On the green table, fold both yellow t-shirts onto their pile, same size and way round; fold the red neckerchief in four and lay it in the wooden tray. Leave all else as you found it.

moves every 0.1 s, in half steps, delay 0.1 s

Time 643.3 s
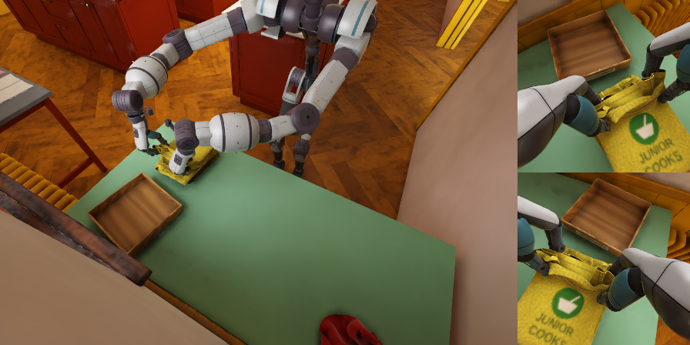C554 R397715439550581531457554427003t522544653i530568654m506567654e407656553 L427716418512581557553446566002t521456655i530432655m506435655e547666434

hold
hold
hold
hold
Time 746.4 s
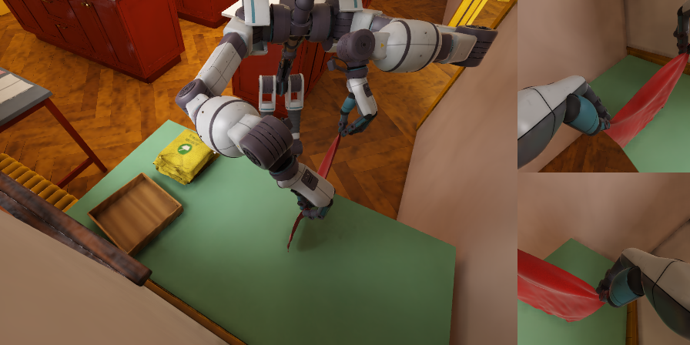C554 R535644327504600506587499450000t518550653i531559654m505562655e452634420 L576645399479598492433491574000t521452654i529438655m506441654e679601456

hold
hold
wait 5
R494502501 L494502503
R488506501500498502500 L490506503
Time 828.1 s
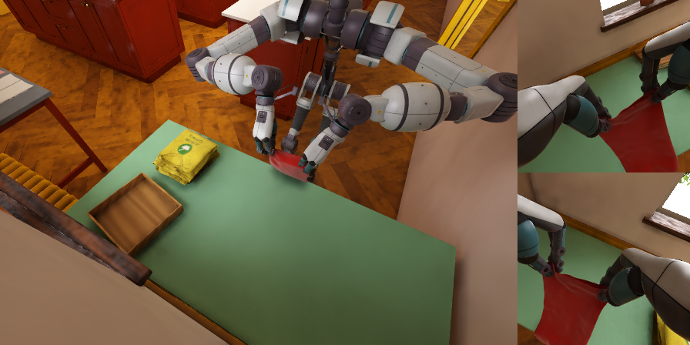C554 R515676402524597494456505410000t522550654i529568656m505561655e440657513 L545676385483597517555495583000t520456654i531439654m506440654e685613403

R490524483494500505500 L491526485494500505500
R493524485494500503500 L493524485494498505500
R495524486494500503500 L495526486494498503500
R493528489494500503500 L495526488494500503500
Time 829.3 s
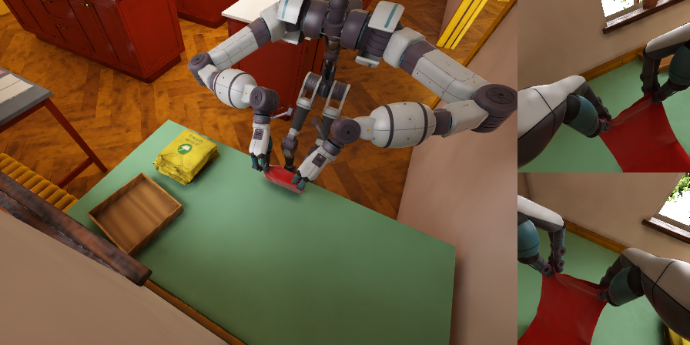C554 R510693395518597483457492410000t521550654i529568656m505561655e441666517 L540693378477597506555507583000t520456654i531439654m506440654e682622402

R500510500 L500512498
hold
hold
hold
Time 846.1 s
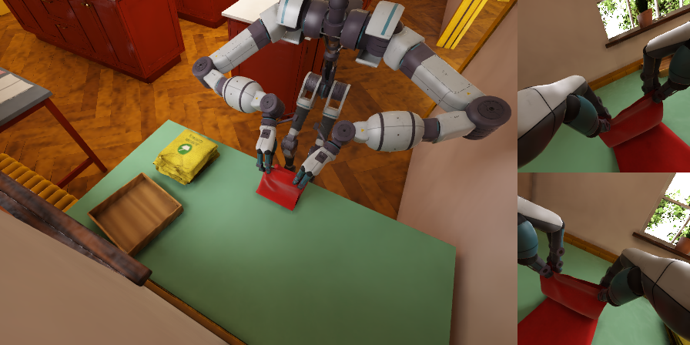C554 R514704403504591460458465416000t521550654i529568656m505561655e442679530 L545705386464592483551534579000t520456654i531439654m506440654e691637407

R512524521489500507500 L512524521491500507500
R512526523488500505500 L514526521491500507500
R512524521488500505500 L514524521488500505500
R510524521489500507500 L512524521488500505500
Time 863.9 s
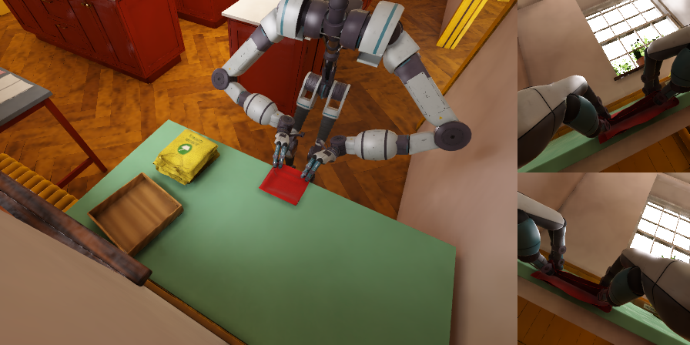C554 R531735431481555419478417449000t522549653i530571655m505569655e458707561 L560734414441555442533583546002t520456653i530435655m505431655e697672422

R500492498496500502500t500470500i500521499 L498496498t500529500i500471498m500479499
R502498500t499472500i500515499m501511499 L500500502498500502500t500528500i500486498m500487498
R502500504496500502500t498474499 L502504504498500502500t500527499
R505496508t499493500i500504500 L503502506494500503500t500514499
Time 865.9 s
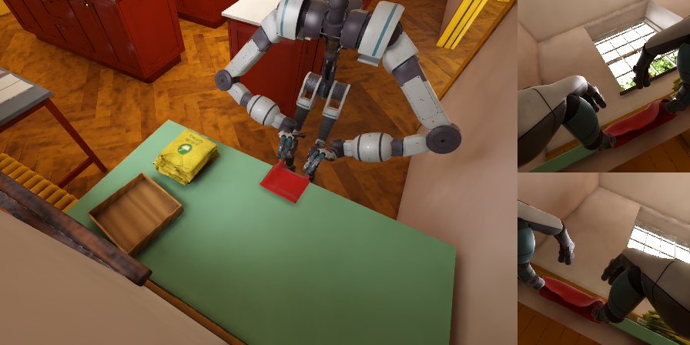C554 R535735440476536410488407466064t521516653i530600655m506600655e462711565 L564735422435536433523593528064t522484653i530400655m505399655e694680426

R498524498492500505500e507506489 L498522498492500505500
R500524498492500505500 L500522498492500505500
R500522498492500505500 L500524498492500503500
R500522498492502505500 L500522498492500503500
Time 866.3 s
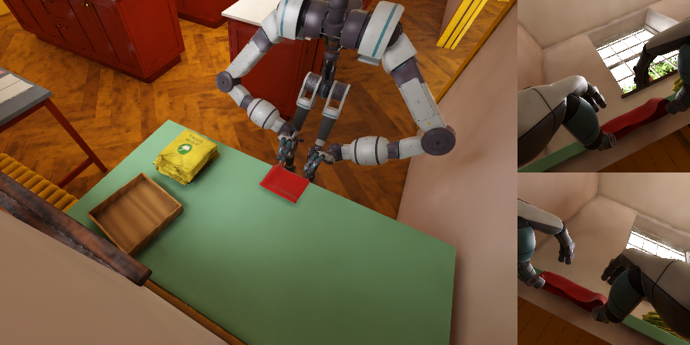C554 R535739440475530408491405472064t521516653i530600655m506600655e464713563 L564739422434530431520595522064t522484653i530400655m505399655e691684426

R495518494 L496518496494500503500
R493514491496500502500 L495514492496500502500
R491508487 L493510489e486504495
R491506485 L493506485e487500493
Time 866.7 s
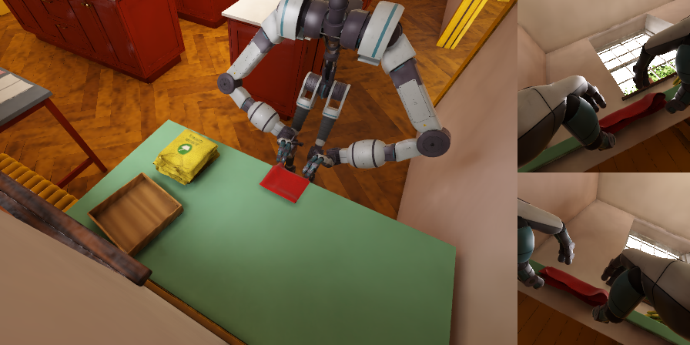C554 R534742438474525407493403475064t521516653i530600655m506600655e465714562 L564742420433526430518597519064t522484653i530400655m505399655e689686426

R490504483 L491504485
R490504481 L493504485
R490504483 L491504485
R490504483 L491504485
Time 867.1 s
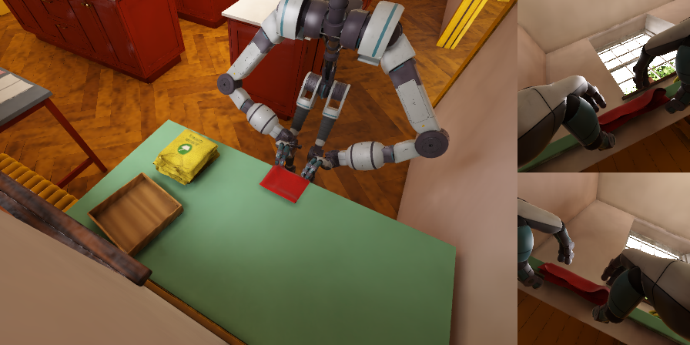C554 R532743435474525407493403476064t521516653i530600655m506600655e465714560 L562743417433526430518597519064t522484653i530400655m505399655e687686425

R490504483 L491504485
R490504481 L493504485
R490504483 L493504485
R491504485e497498486 L493504487
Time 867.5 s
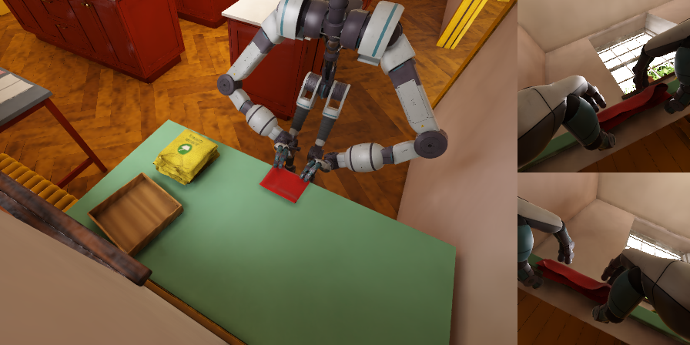C554 R531744431474526407493403475064t521516653i530600655m506600655e465714558 L560744414433526430518597519064t522484653i530400655m505399655e686687425

R493502491 L495502490
hold
hold
hold
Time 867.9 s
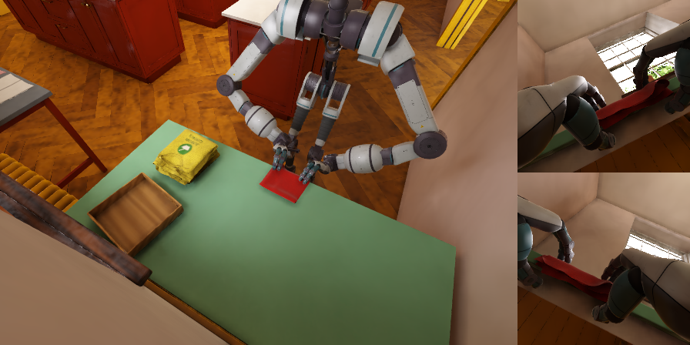C554 R529744430474526407493403475064t521516653i530600655m506600655e465713557 L559745412433526430518597519064t522484653i530400655m505399655e686687425

hold
R500502500 L500504500
R500506500 L500506500
R500508500 L500508500
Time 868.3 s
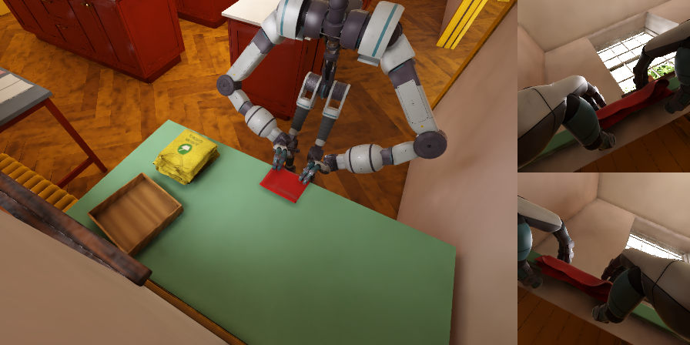C554 R529745430474526407493403475064t521516653i530600655m506600655e465714557 L559745413433526430518597519064t522484653i530400655m505399655e685687425

R500508500 L500506500
R500508500 L500506500
R500508500 L500506500
hold
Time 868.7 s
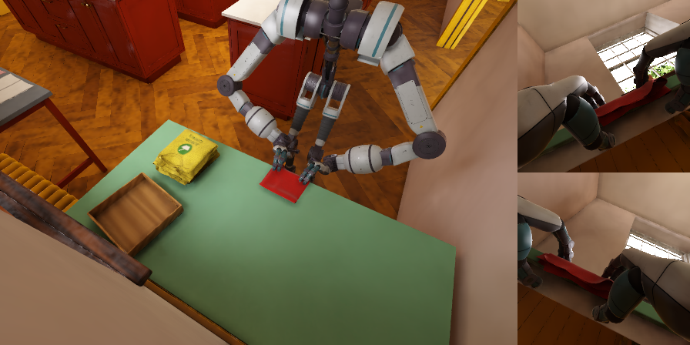C554 R529746430474526407493403475064t521516653i530600655m506600655e465714557 L559747413433526430518597519064t522484653i530400655m505399655e685688425

hold
hold
L500502500
hold
R500502500
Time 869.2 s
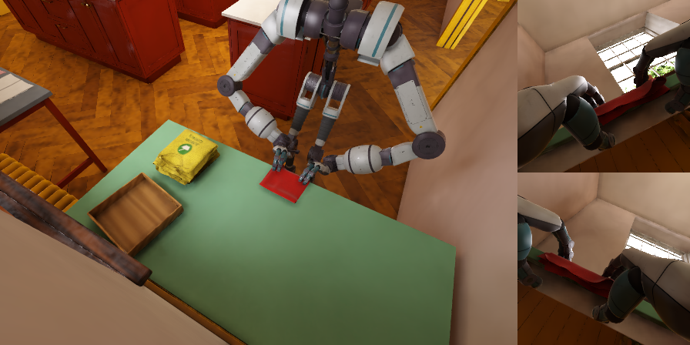C554 R529747430474526407493403475064t521516653i530600655m506600655e465714557 L559747413433526430518597519064t522484653i530400655m505399655e685688425

L500502500
L500504500
hold
L500502500
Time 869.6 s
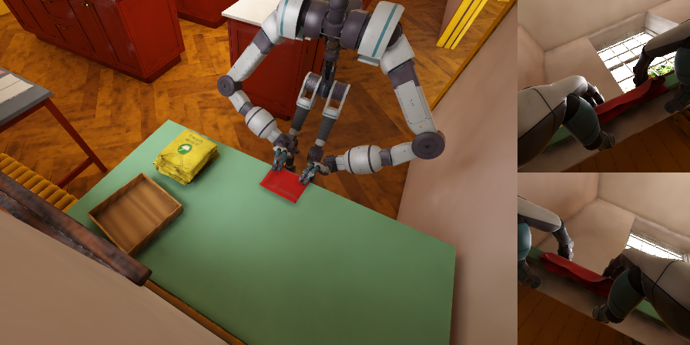C554 R529747430474526407493403475064t521516653i530600655m506600655e466714557 L559747413433526430518597519064t522484653i530400655m505399655e685688425

R500502500 L500502500
L500504500
L500504500
hold
hold
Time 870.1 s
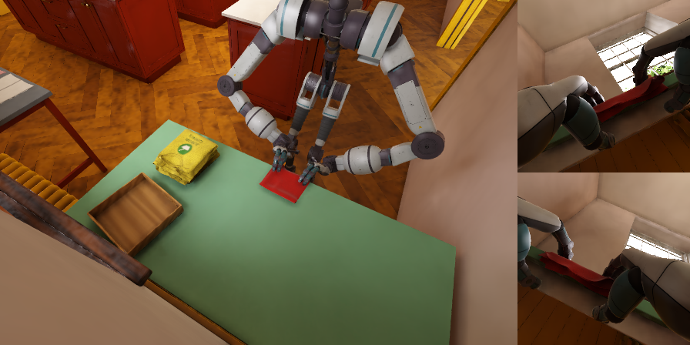C554 R529747430474526407493403475064t521516653i530600655m506600655e466714557 L559748413433526430518597519065t522484653i530399655m505399655e684689425

Li500501500m501501500
Lm501502500
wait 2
R500502500 L500502500i500502500
hold
Lm500502499
hold
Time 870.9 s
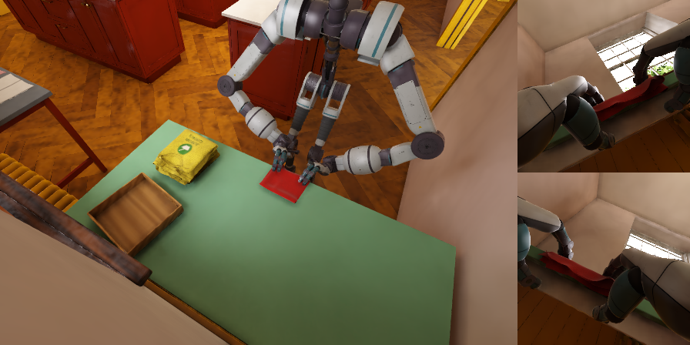C554 R529747430474526407493403475064t521516653i530600655m506600655e466714557 L559748413433526430518597519065t522484653i530399655m506399654e684689425

Lm499503499
R500502500 L498504500
hold
L500502500
Li499503499
Lm501504500
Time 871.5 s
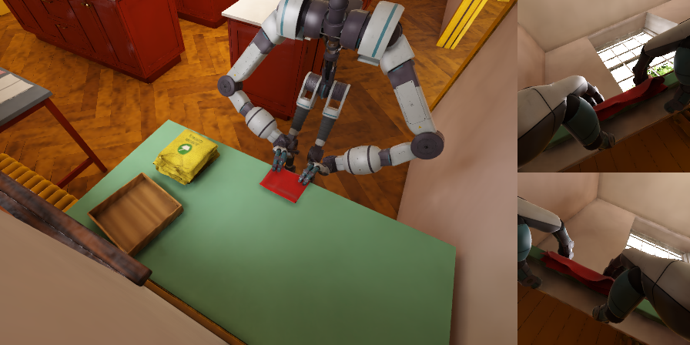C554 R529748430474526407493403475064t521516653i530600655m506600655e466714557 L559748413433526430518597518065t522484653i530399654m505399654e684689425

R502502502 L502502502
R502502504 L503502506i500503500
R505502506 L505504508
R505500506 L505502508
R505500508 L505502508i501503500
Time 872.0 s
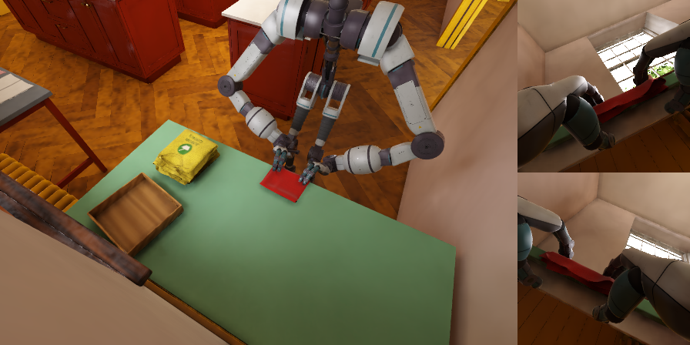C554 R530748431474526407493403475064t521516653i530600655m506600655e466715557 L560748414433526430518597518064t522484653i529399654m506399655e685689426

R503502506 L505504508m500504499
R503502506 L505504508
R503502506 L505504508
R505502508 L505504508
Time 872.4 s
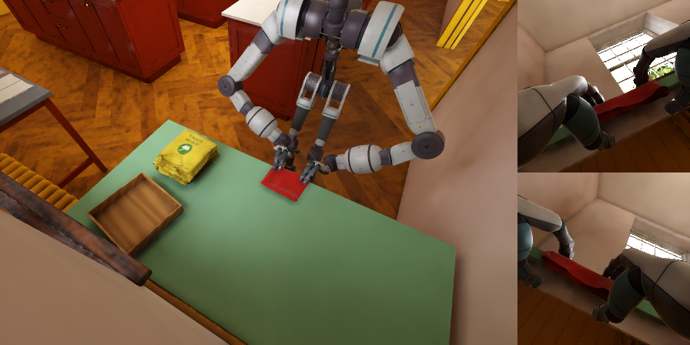C554 R531748432474526407493403475064t521516653i530600655m506600655e466715558 L560748415433526430518597518064t522484653i530400654m506400654e685689426

R505502506 L505504508
R505502506 L505502508i500503501
R503500506 L503504508m500504500
Ri500499500
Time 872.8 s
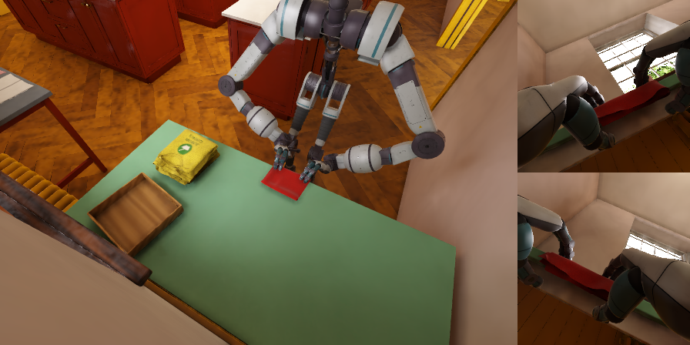C554 R532748433474526407493403475065t521516653i530601655m506601655e467715559 L561748416433526430518597518064t522484653i530400655m506400654e686689427

hold
L500502502i499504499m500505499
hold
Rm499499499
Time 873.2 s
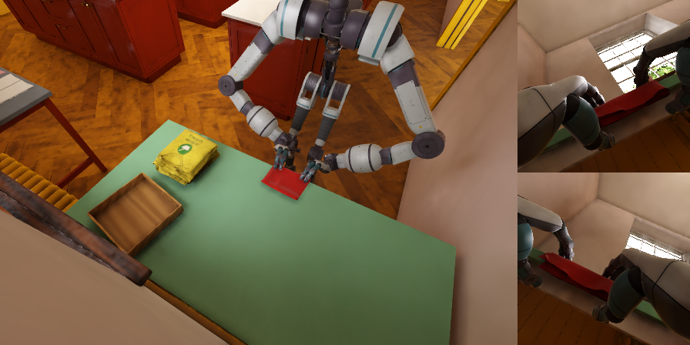C554 R532748434474526407493403475065t521516653i530600655m506601655e467715559 L561748416433526430518597518064t522484653i530400655m506400655e686689427

hold
hold
Rm500499500
hold
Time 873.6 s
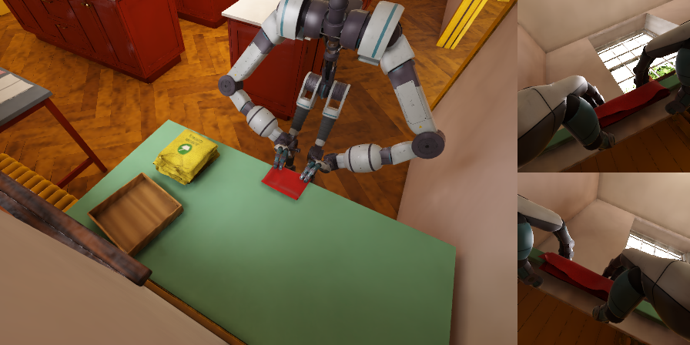C554 R532748434474526407493403475064t521516653i530600655m505600654e467715559 L561748416433526430518597518064t522484653i529400655m506400655e686689427

Ri500499499 Li501503500
hold
Rm501499500
hold
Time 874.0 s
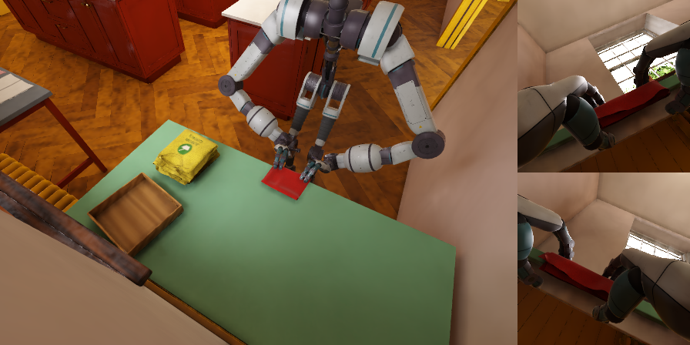C554 R532748434474526407493403475064t521516653i530600654m505600654e466715559 L561748416433526430518597518064t522484653i530400655m506400655e686689427

hold
hold
Ri499499501
hold
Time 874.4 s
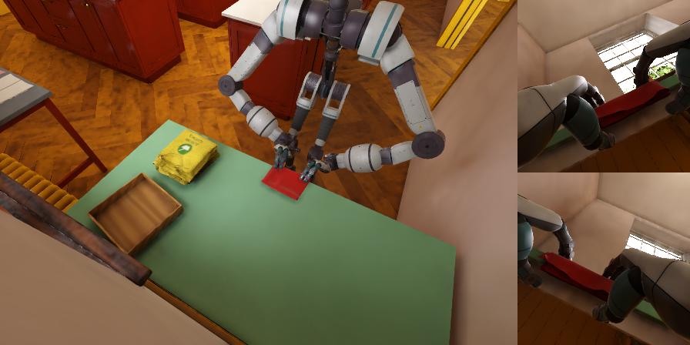C554 R532748434474526407493403475064t521516653i530600654m506600654e466715559 L561748416433526430518597518064t522484653i530400655m506400655e686689427

Rt500497500i499502501m500502500 Lt500503500i500499500m500500499
R500498496498500500500t500496500i500504500m500504500 L498502502500500502500t500504500i499497500m500498499
R500496496i500505500m500505500 L496500500i499496500
R500494496496500500500i501503500m500503500 L496496500498500502500m500498500
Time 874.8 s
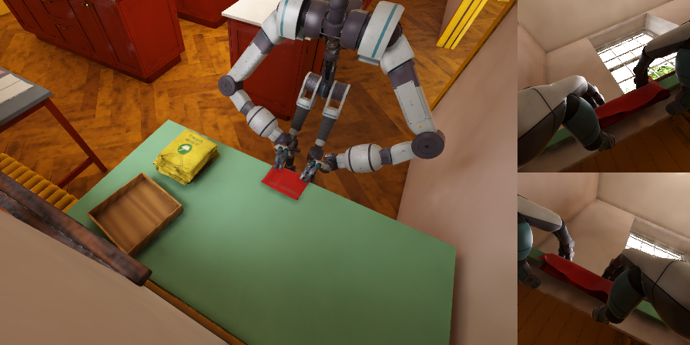C554 R532748433474525407493403476071t521513653i529604655m506604654e467715559 L561748417433525430517597518069t521487653i529398655m506398654e686690427

R498494498496500502500 L498492498496500502500i500498500
R498496498492500503500 L500494498494500505500m500498501
R498496498490502503500 L500498496493500507500
R500500496490500503500 L500502496493500509500
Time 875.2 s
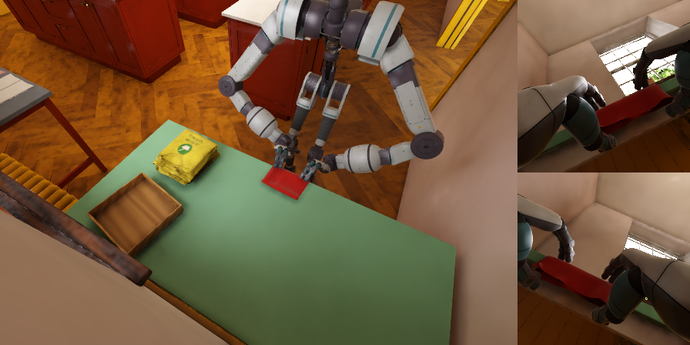C554 R531746433474520406495402481072t521512653i530605655m506605654e467716558 L561747416433521429514598515072t521488653i529396655m506396654e685691427

R497500494490500503500 L497500494493500509500
R493502495492500503500 L497500492495500507500
R493500493494500501500 L495500490496500502500
R493500489498500500500 L493500489
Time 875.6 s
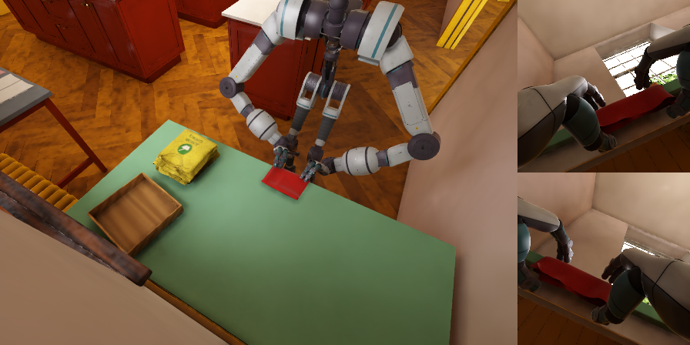C554 R530746432473514405496401486072t521512653i530605655m506605654e468716556 L560747415432515429510599511072t521488653i529396655m506396655e683692427

R493498487 L493498487
R495496488 L493496489
R495494492 L495494494
R500490498 L498490498
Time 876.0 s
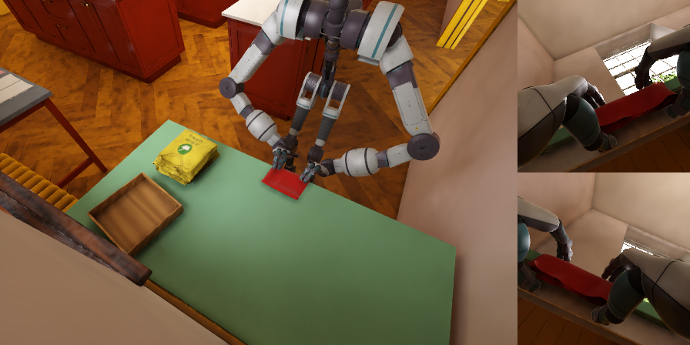C554 R529745429473514405496401487072t521512653i530605655m506605654e468716555 L559746413432515428510599511072t521488653i529396655m506396655e682692427

R500488500 L500488500
R500486502 L502486500
R500488502 L502488502
R500490502 L502488502e499494494
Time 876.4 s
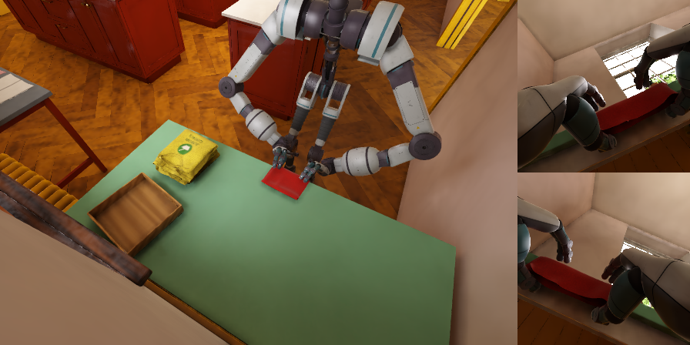C554 R529743429473514405496401486072t521512653i530605655m506605654e467715556 L559743413432515428510599511072t521488653i529396655m506396655e684691426

R502490504 L502490504e498494496
R503492508 L505492508
R505494512 L507496511
R507498513 L507498513
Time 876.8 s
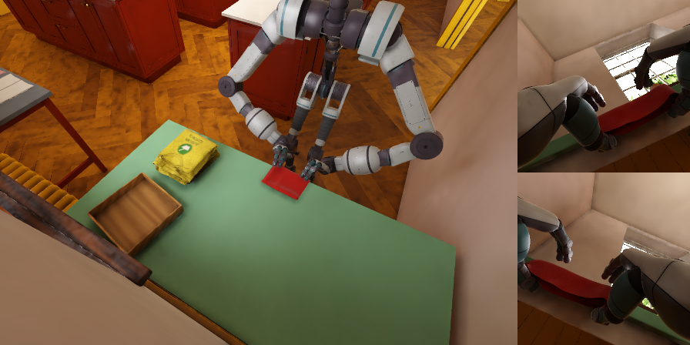C554 R530741431473514405496401486072t521512653i530605655m506605654e467715557 L560742414432515428510599511072t521488653i529396655m506396655e684689426

R507496511 L507496511
R507494509 L505494512
R507494511e496498500 L505494512
R507492511 L505492512
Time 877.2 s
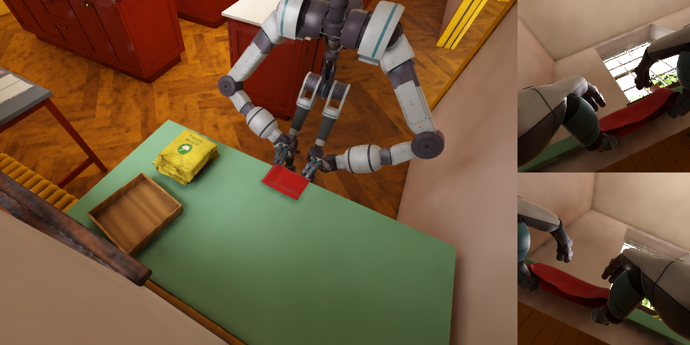C554 R531740433473514405496401486072t521512653i530605655m506605654e466715558 L561741416432515428510599511072t521488653i529396655m506396655e685689427

R505490512 L507490509
R507490509 L507488509
R507490509 L507490509
R507488509 L505490510
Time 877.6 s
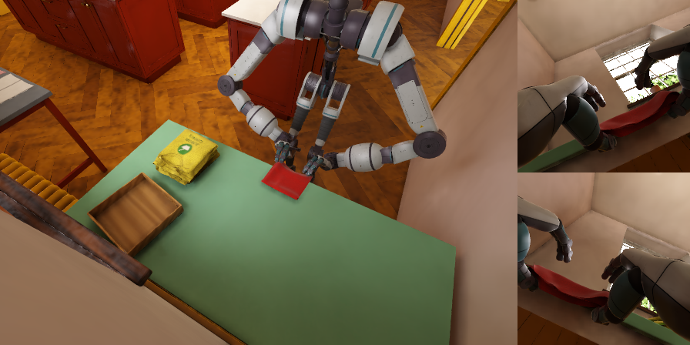C554 R532738435473514405496401486072t521512653i530605655m506605654e466714559 L562739418432515428510599511072t521488653i529396655m506396655e687688427

R505488510 L505488508
R503488508 L503488508
R503488506 L505488508
R503488506 L503488508
